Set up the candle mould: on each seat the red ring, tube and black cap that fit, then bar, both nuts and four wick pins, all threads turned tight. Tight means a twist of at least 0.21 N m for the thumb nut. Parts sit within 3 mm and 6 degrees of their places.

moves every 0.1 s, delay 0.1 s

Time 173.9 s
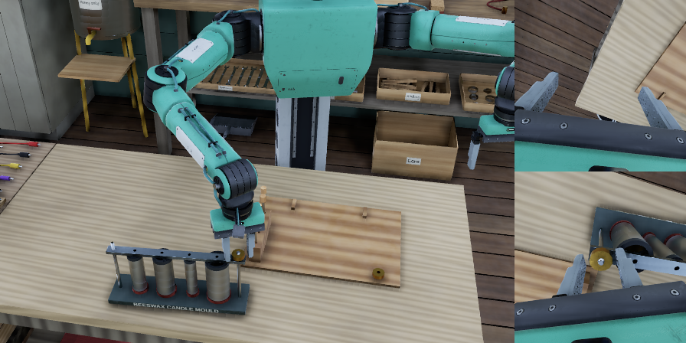C536 R486751509501600500406501467042e442686590 L641722556500600501400500493110e687679636

R500500502500446500500e502502498
R500500501500446500500
R500500501500445500500
R499500501500445501500e503502498
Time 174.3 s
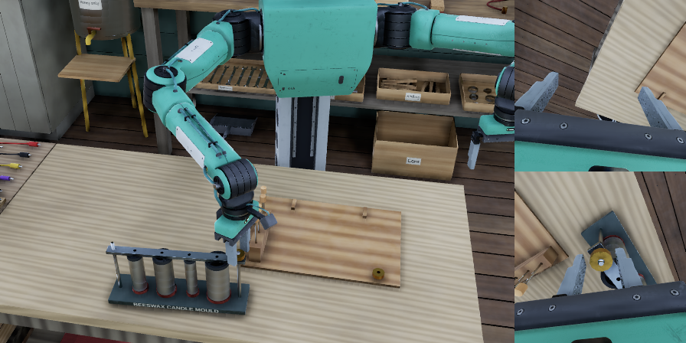C536 R486750509500600500456500410042e441686590 L641722555500600501400500493110e687678636

R499499501500446500500
R500499501499446500500
R500500501499446500500e501501499
R500500501500446500500
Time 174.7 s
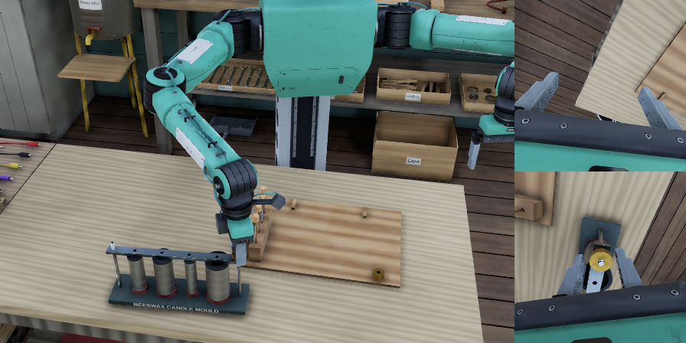C536 R486750509500600500533500406042e441688590 L641723556500600501400500493110e687678636

R500500501500446500500
R500499501500449500500e502501499
R499500501500467500500
hold
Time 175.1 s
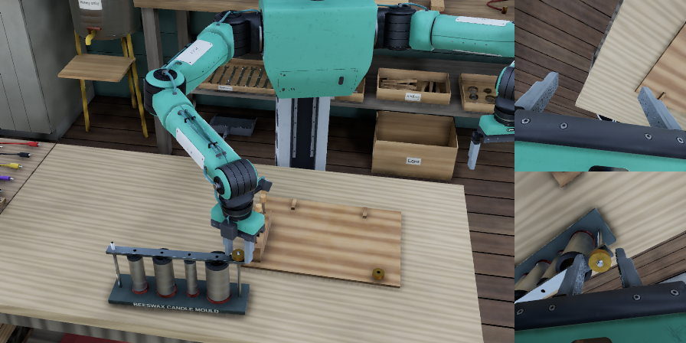C536 R486751509500600500589500455042e441688590 L641722556500600501400500493110e687679636

R500500501499498500500
hold
hold
R499500501500500500460
